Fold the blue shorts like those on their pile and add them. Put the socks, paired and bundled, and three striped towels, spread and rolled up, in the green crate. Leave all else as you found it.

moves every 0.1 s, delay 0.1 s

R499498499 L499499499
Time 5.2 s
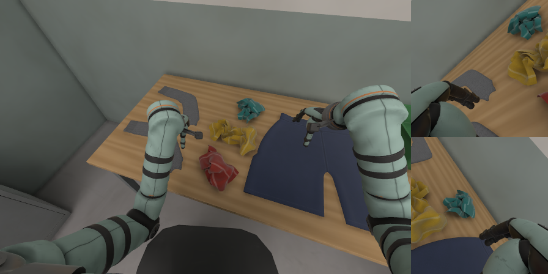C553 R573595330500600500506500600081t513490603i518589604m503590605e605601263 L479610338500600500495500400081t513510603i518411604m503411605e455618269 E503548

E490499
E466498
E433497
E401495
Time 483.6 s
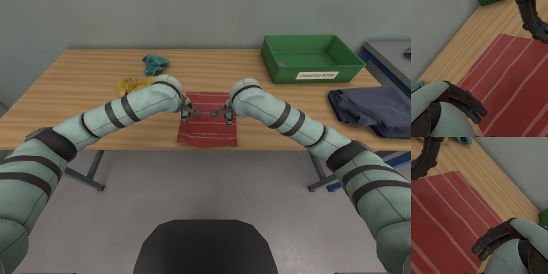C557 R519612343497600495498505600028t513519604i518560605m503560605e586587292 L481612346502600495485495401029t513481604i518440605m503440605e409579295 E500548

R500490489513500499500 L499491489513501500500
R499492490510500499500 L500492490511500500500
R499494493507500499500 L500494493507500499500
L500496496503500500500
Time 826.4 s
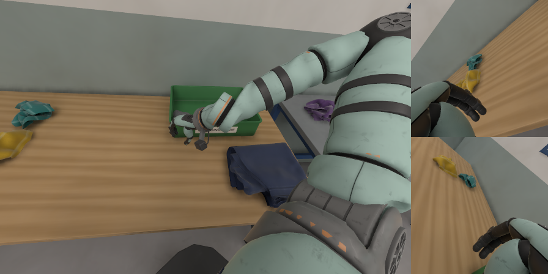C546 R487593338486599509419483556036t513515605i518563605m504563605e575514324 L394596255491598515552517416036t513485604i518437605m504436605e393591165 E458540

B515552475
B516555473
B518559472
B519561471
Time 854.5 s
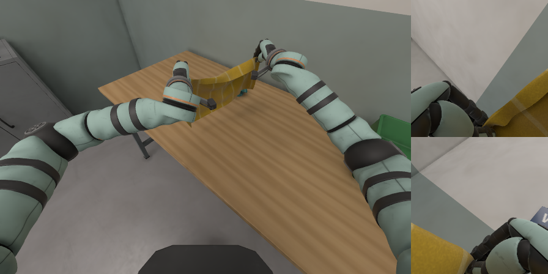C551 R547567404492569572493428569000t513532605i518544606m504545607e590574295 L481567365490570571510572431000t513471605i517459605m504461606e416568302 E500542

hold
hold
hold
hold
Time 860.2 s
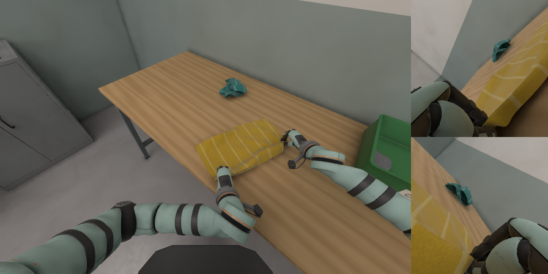C551 R580629351496589546491454588000t513532605i518544606m504545607e621590247 L513629313494589545513546412000t513471605i517459605m504461606e445613273 E500542

hold
Rt502524489i499484493m500492495 Lt502475490i499514494m500506496
Rt500507496i500499498m500504498 Lt500491496i500498499m499493499
Rt500488499i501516500m500514499 Lt499510499i501480501m499476501
Rt500480499i501522499m501517499 Lt499518500i501475500m500476500
Rt500477500i501523499m501518500 Lt499521500i500476499m501481499
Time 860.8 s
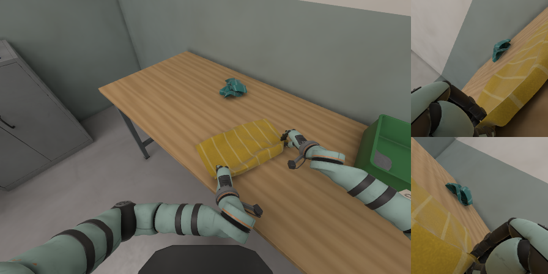C551 R580629351496589545491454588010t513529604i518550606m503552605e621590247 L513629313494589545513546412011t513472604i518450606m503448606e444613273 E500542

Rt500487500i500512499m500512500 Lt500513500i500488499m501490498
Ri500504500m500506500 Lt500505500
Lm500498500
Lt500499500i500501500
hold
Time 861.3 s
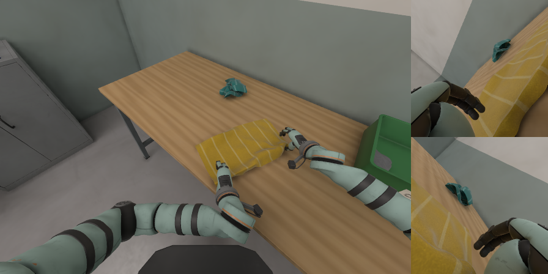C551 R580629351496589545490454588043t513512604i518567605m504567605e621590247 L513629313494589545513546412042t512488604i518433605m503433605e444613273 E500542

hold
hold
R499497499
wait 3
R502497498 L500497496
R506496496 L502496492
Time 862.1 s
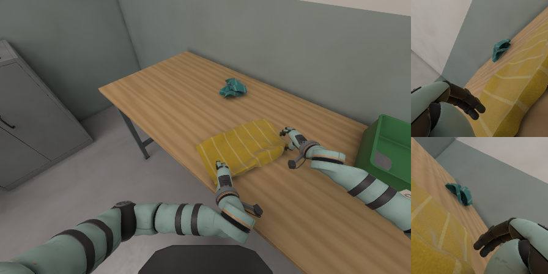C551 R580628351496589545491454588043t513512604i518567605m504567605e621590247 L513629312494589545513546412042t513488604i518434605m503433605e444613273 E500542

R510494493499500500500 L504494488500501500500
R514490490499501500500 L506491485499502500500
R514487489498503500500 L507487485497503500500
R512483490495504500500 L507484488496505500500
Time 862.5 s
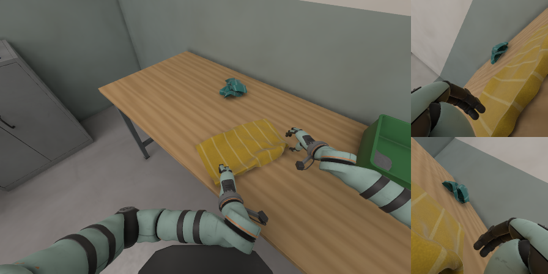C551 R586626348496590544492455589043t513512604i518567605m504567605e624585244 L515626307495590544511544411042t513488604i518434605m503433605e447615270 E500542

R508481490494505500500 L506482491494506500500e506497503
R506479491494505500500 L505481494494506500500e506497504
R504477493494505500500e508472505 L504480496495506500500
R502476494494504500500e507473506 L502479497495506500500
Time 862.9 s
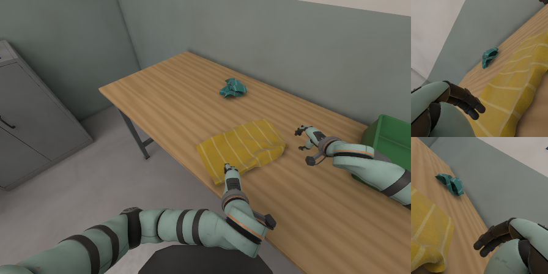C551 R590618344499593537499463593043t513512604i518567605m504567605e628576243 L518619304498593537503537407042t513488604i518434605m503433605e450615270 E500542

R501479495495504499500e504480506 L501481497496505499500
R499484496 L500485498497503500500
R499489497499501500500 L499490499498502500500e502497503
R499495498
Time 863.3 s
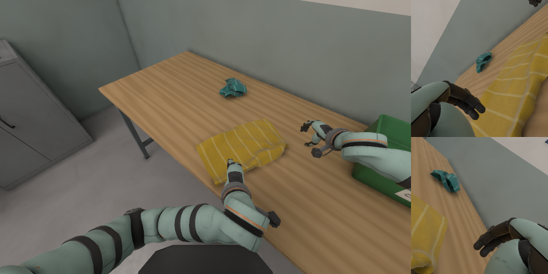C551 R590610342501595531503469595043t513512604i518567605m504567605e630566245 L519612303501595531497531405042t513488604i518434605m503433605e453614269 E500542

hold
hold
R499498499
R497498502t500506500i500494500m500495500 L498499503500501500500t500494500i500505500m500505500
R493498508t500512500i500489500m500489500 L495499510499502500500t500489500i500511500m500511500
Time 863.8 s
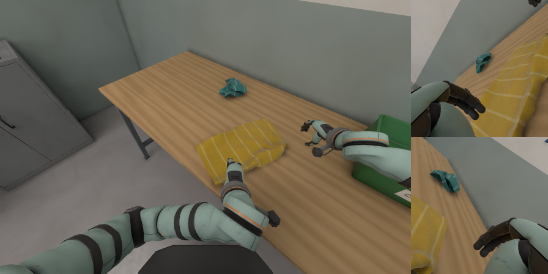C551 R590610342501595531503469595043t513512604i518567605m504567605e631566245 L519611303501595531497531405042t513488604i518434605m503433605e453614270 E500542

R489499516499500500500t500512500i500488500m500488500 L491499518499503500500t500488500i500512500m500512500
R485501522t500503500i500498500m500499500 L489500525498505500500t500498500i500501500m500501500
R482502525t501510498i500493498m500497499 L488500529497506500500t501490498i500506499m500503499
R482502525500499500500t500502500i500497500m500497500 L487497530497505500500t500497500i500503500m500503500
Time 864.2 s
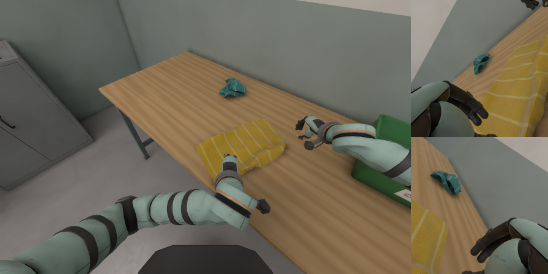C551 R586611349501595530503470595022t513522604i518556605m504556605e627571252 L516612311502596528491529405022t513478605i518444605m503443605e446610278 E500542

R483500523t500505499i500495499m500497499 L487496529498505500500t501493498i500505499m500504499
R482498522t501511497i499492498m500495499 L488498528498506500500t500502501i500500501m500501501
R482499521500500499500t500499500i500501500m499500500 L489500528497506500500t500498500i500501500m500501500
R483501521t500506498i500497499m500498499 L489502529497506500500t501490497i500507498m500503499
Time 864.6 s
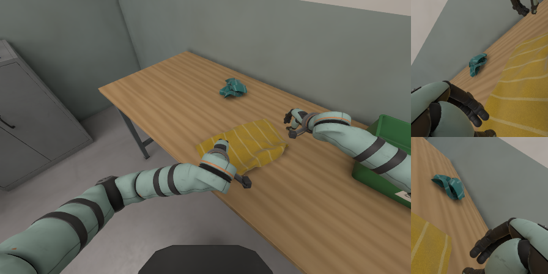C551 R579612360500596529502471596013t513528603i518551604m504554604e621577263 L511612324503597524483524405014t513473603i518447605m503445605e435601287 E500542

R484503521500499500500t499494502i501504502m500501501 L489506529498506500500t500498500i500502500m500501500
R484503519t500503500i500498500m500499500 L490509529499505500500t499503501i500498501
R485503517t501510497i500494498m500497499 L491512527499504500500t499507502
R486506517t500496501i500502500m500500501 L492511525498504500500
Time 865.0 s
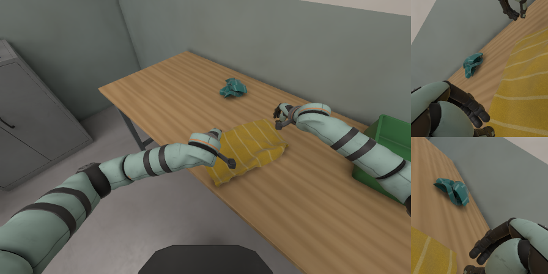C551 R572614369500596528501472596012t513529603i518552605m503553605e613581272 L507615337505598520475521405010t513470603i518449605m503447605e427594292 E500542

R487511515501499500500m500501501 L492510521498505500500
R489515511i500506502 L493513516499506500500
R493512505 L495512509499505500500
R497506499 L497507502
